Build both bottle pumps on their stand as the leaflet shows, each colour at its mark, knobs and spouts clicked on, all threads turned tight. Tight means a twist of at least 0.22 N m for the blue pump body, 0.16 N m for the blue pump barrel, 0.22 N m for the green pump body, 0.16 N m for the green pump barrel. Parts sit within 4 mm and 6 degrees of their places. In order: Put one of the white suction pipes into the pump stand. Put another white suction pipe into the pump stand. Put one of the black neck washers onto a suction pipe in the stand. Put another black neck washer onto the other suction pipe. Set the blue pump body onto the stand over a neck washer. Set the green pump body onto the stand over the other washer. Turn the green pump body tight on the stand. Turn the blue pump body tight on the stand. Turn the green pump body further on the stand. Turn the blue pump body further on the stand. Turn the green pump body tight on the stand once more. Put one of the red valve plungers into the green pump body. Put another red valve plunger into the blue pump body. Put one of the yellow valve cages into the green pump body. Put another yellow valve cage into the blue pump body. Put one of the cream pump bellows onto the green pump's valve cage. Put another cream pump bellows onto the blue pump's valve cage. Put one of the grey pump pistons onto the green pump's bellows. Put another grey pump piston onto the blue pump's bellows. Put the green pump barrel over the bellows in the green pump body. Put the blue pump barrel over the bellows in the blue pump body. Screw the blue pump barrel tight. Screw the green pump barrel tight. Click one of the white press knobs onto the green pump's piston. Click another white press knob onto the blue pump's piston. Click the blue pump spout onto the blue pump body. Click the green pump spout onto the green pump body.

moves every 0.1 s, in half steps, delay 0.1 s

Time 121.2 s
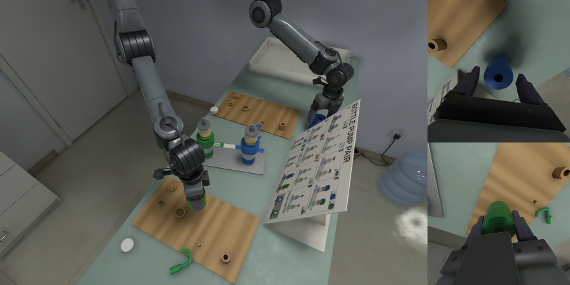C549 R482658327500600500518500402059e443573403 L609668421500600500598500518080e546575474

L498530500
L500516500
hold
hold
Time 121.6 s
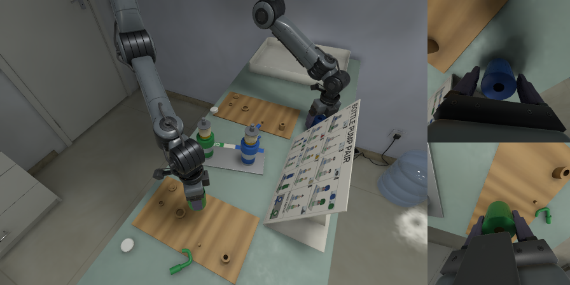C549 R482658327500600500518500402059e443573403 L609674421500600500598500518080e549575473

L500500500500500500462
hold
hold
hold
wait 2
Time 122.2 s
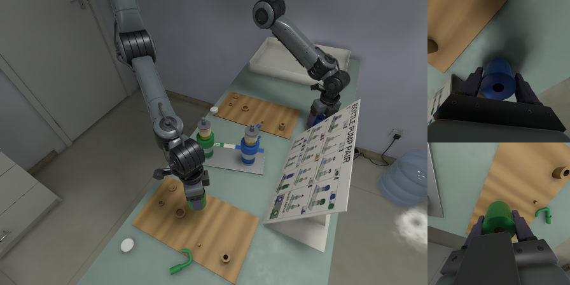C549 R482658327500600500518500402059e443573403 L609674421500600500598500518061e549575473

hold
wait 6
Re514502511
Re523502517
Re524502515 L500500502
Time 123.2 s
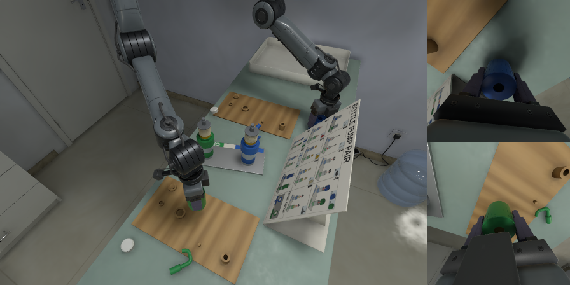C549 R482658327501600500518500402059e444573404 L609674421500600500598500518059e549575473

Re523500510
Re523498508
R500500502e521498506 L500496498
R495496507e508502512 L500478498
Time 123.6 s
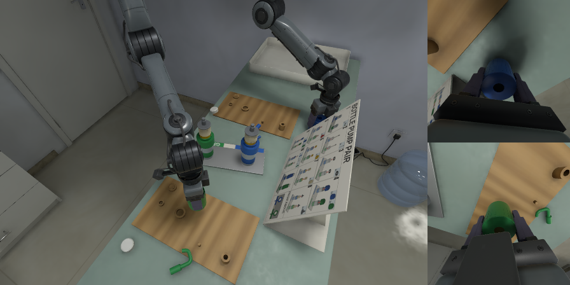C549 R482658327501600500518500402059e449573407 L609674422500600500598500518059e549575473

R491494515 L496460499
R483490525500498500500 L484454497
R477486534500494500500 L473452491
R471480546500488500500 L462446485
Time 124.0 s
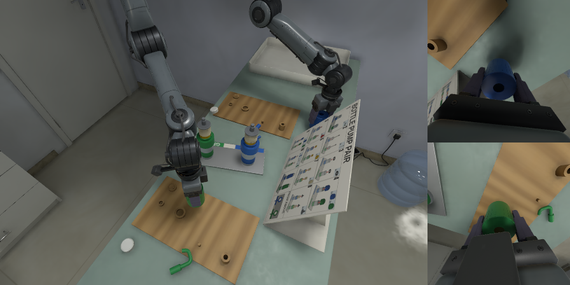C549 R480657331501600500519500402059e449574411 L608666421500600500598500518059e545575475

R469476555500480500500 L454440483
R468474561500476500500 L451438481
R470470564500472500500 L449440478
R472468564500468500500 L447442476500494500500
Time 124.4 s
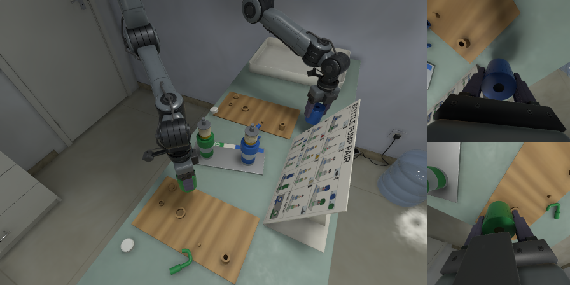C549 R473652343501600499532499405059e441576425 L598653417500600500598500518059e539573481

R472466564502464500500 L446442476500486500500
R474464562502462500500 L446444476500472502500
R478462563500460500500 L446446472500456502500
R480460563500458500500 L442448471500442500500
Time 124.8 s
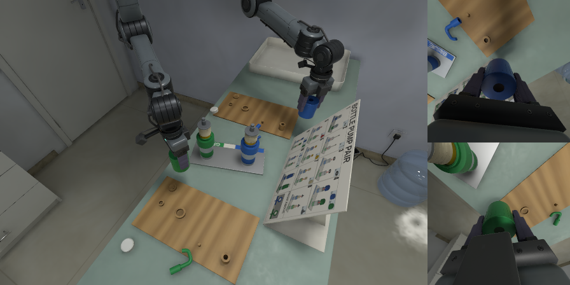C549 R468645355501600500554500416059e432575440 L588641413500600500596500526059e539571488

R486460563500458500500 L440450471502432500500
R493456562502458500500 L440452471500424502500
R495452558502456500500 L439454466500418502500
R502450557500454500500e470478541 L437458466500412500500
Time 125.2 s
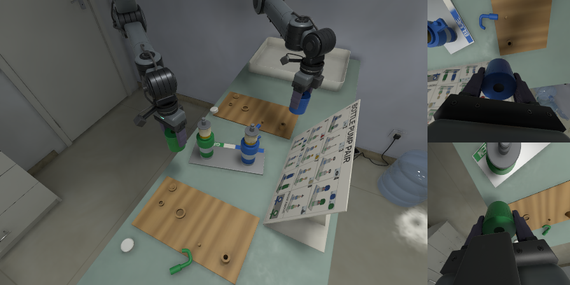C549 R464636370500600500578499437059e425570453 L575630406500600500574500568059e552571492

R510448555500456500500 L437460464500408500500
R522448549500458500500 L438462462500404502500
R533448541500458500500 L436464460500404502500
R545450533502458500500 L435468457500404500500
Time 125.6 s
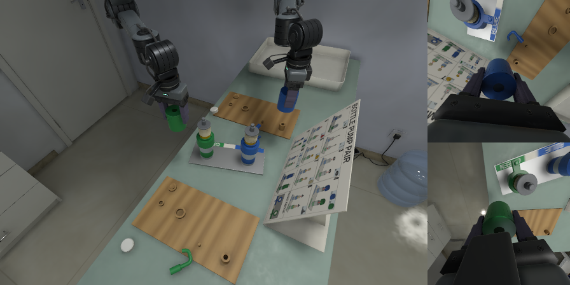C549 R466622384500600499596500471059e418566460 L558620398500600500504500600059e570572485

R553456522502462500500 L433472455500406500500
R559468509500464500500 L433478453500412500500
R559482501500466500500 L433486453500416502500
R552498495502472498500 L439494456498422502500
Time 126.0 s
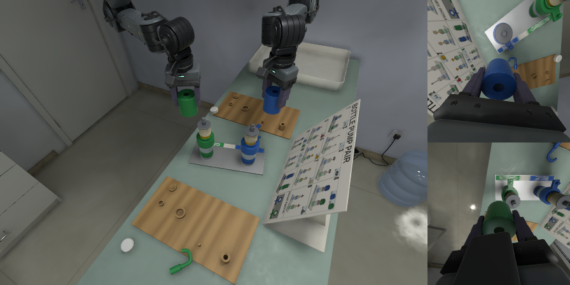C549 R477613389500600499600500502059e418568456 L543614389500600501437500578059e578573466

R542512493502476498500 L446502462500430500500
R527524495500480500500 L455510469500440500500
R513528494500484500500 L466518475498452500500
R506524499 L482524487500470500500
